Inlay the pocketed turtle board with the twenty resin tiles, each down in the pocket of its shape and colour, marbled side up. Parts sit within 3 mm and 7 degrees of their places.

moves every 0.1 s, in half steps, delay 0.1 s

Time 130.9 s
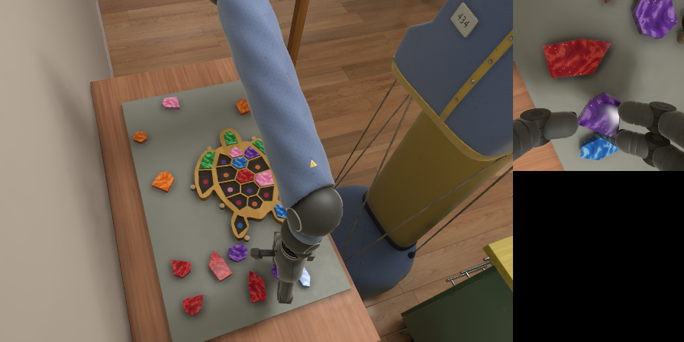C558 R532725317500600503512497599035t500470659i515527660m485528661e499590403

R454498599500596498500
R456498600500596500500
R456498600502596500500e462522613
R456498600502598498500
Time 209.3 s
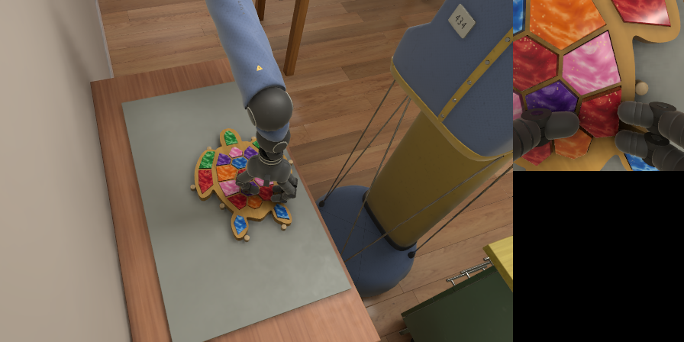C558 R525732373503600500599497485034t500470659i515527659m485527660e482605464

Rt500502499i500498499m500499499
R502494498t500499500i500499500m500499500
R504484499t500498500i500502500m500502500
R504474501t500497500m500503500
R502460500t500498500
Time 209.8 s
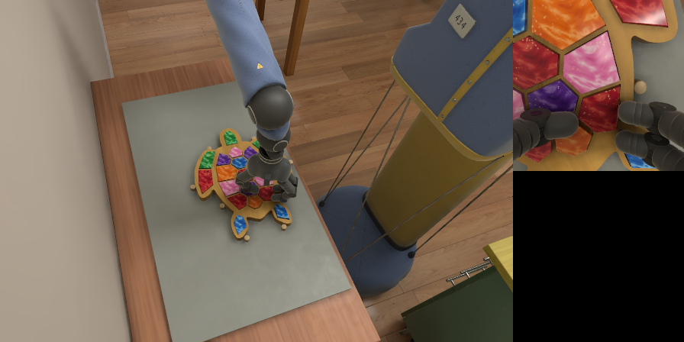C558 R525730373503600499599497485035t500469659i515527659m485528660e482604464

R502452498
R502452498i500501501e499464506
R502462500t500501500e498458498
R502476498e500462498
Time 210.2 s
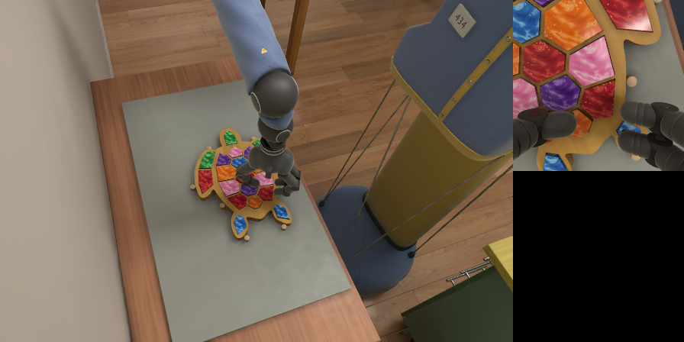C558 R525721373503600499599497485039t500468659i515529660m485530660e482598465

R504492499e500486502
hold
hold
R496404509t500496500i500504500m500504500
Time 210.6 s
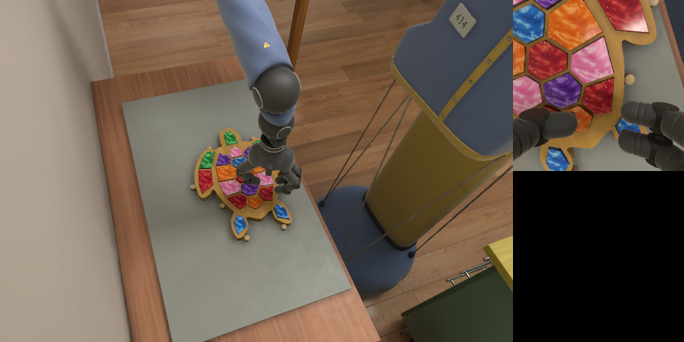C558 R525719373503600499599497485038t500469659i515529660m485530660e482593465

R493310519t500492506i500512511m500512511e511376553
R484316536t500485515i500520518m500520518e519356564
R480414555502500500500t500477516i500521514m500520514e521392563
R465478569502500500500t500473511i500521507m500521507e520422569
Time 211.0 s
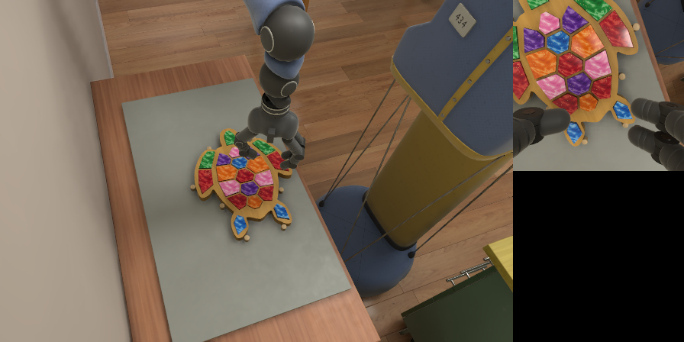C558 R522691378503600499599497485065t500458669i515545674m485546674e484574473

R458498578502500500500t500472504i500523502m500523502e516458580
R457498584502500500500t500470500i500530501m500525501e514482592
R460498586502500502500t500475500i500524501m500528500
R464496579
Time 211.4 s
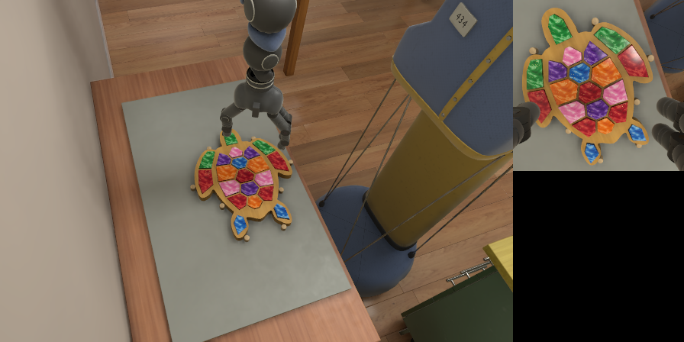C558 R513690395502600500599498485131t500421677i515576679m485574679e487563489

R470496566502500502500i500510499m500512499
R477496549t500495499m500504500
R487498530t500497499e510500534
R496498513
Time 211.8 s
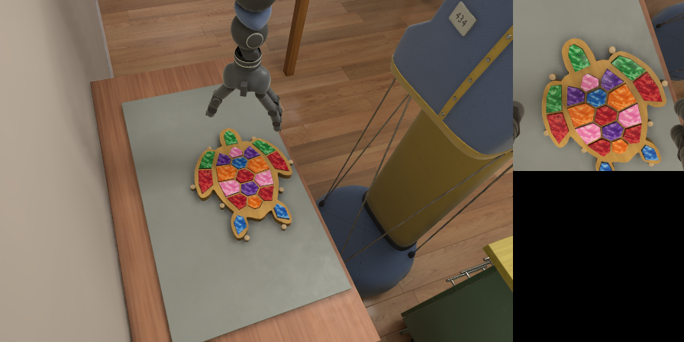C558 R507690408501600500599499485152t500409677i515590678m485591678e490564506

R499498504
hold
hold
hold
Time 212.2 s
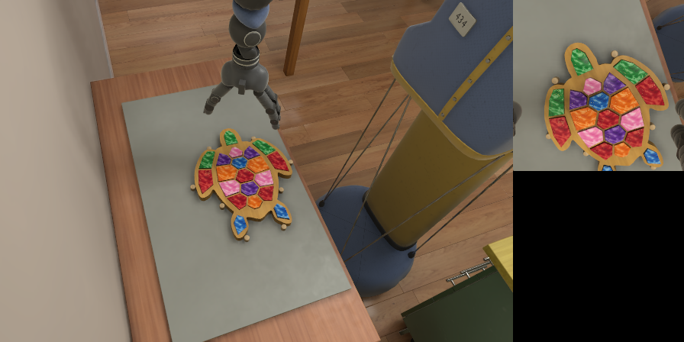C558 R506690409501600500599499485152t500407676i515590678m485591678e491563508

hold
hold
hold
hold
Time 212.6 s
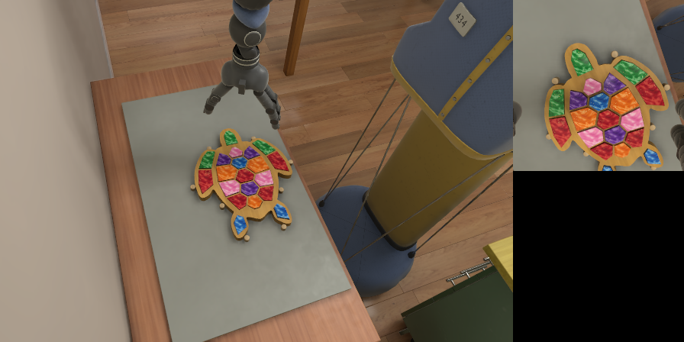C558 R506690409501600500599499485152t500407676i515590678m485591678e491563508

hold
hold
hold
hold
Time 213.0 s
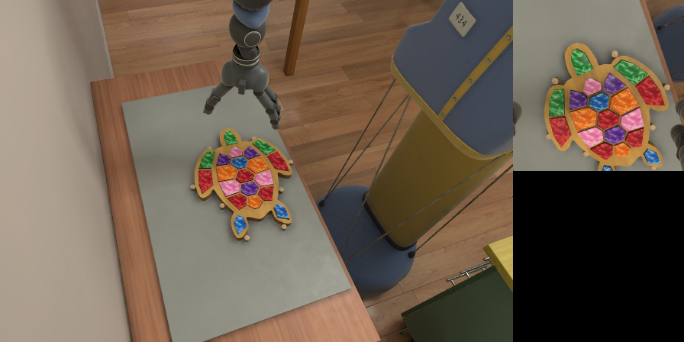C558 R506690409501600500599499485152t500407676i515590678m485591678e491563508

done
